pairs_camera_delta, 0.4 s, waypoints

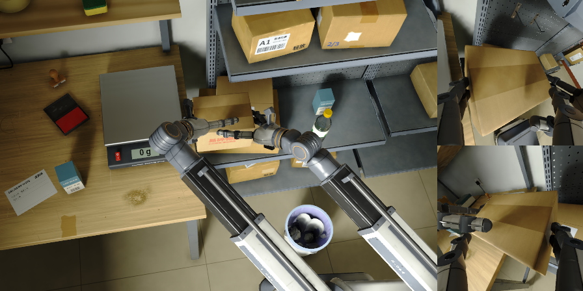R 61 -64 1438, -72 -27 64, 69 -37 62, 126, tips 0 -75 146, 12 74 146, -12 74 147. L -20 -75 1428, 48 -23 85, 87 3 -49, 126, tips 0 75 146, 12 -74 146, -12 -74 146. Camera 1680, 2 -44 -90

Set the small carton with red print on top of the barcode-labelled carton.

R: position x=+53 y=-77 z=+99 rotation rx=+0.2 ry=+0.9 rz=+3.5 grip=-10 thumb thumb_x=+0 thumb_y=+0 thumb_z=+0 index index_x=+0 index_y=-21 index_z=+5 middle middle_x=+0 middle_y=-20 middle_z=+5 | L: position x=+71 y=-84 z=+105 rotation rx=+0.3 ry=+3.3 rz=+4.2 grip=-9 thumb thumb_x=+0 thumb_y=+0 thumb_z=+0 index index_x=+0 index_y=+20 index_z=+6 middle middle_x=+0 middle_y=+23 middle_z=+6
